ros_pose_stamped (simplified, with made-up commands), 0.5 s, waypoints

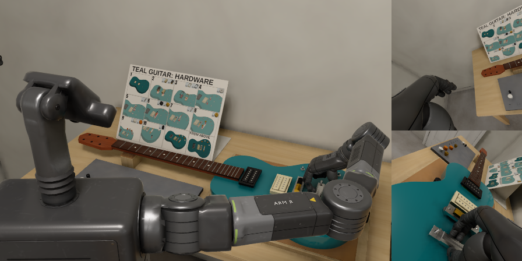R 376 -602 67, 0 -1 -100, 41 91 -1, 15, tips 15 32 124, 23 62 125, 6 62 124, -10 43 56, -22 42 51. L 389 268 460, 1 -1 -100, -100 0 -1, 96, tips 15 12 123, 21 -106 124, 4 -106 125, -13 -107 122, -28 -104 102. Base. Camera -529 -263 817, 86 2 -51, 1 -100 -2
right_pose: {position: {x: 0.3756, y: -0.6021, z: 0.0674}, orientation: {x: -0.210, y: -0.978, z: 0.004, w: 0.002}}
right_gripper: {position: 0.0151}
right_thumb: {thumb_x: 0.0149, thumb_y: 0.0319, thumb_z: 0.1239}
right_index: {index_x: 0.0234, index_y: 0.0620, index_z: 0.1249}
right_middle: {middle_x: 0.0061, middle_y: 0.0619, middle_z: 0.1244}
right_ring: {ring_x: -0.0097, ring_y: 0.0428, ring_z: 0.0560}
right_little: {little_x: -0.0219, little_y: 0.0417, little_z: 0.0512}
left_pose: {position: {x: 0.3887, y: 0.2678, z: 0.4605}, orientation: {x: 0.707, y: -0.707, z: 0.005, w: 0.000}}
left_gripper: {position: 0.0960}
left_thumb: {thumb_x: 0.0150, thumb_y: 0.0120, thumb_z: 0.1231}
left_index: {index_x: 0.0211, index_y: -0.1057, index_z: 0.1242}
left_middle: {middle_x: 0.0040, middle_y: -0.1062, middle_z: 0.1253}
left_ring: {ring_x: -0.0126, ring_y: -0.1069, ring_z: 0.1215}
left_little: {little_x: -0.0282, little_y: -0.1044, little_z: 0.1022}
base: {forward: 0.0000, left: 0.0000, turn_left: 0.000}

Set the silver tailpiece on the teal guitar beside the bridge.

right_pose: {position: {x: 0.3755, y: -0.6017, z: 0.0667}, orientation: {x: -0.210, y: -0.978, z: 0.004, w: 0.001}}
right_gripper: {position: 0.0236}
right_thumb: {thumb_x: 0.0146, thumb_y: 0.0269, thumb_z: 0.1243}
right_index: {index_x: 0.0237, index_y: 0.0668, index_z: 0.1251}
right_middle: {middle_x: 0.0063, middle_y: 0.0669, middle_z: 0.1249}
right_ring: {ring_x: -0.0098, ring_y: 0.0421, ring_z: 0.0562}
right_little: {little_x: -0.0215, little_y: 0.0413, little_z: 0.0512}
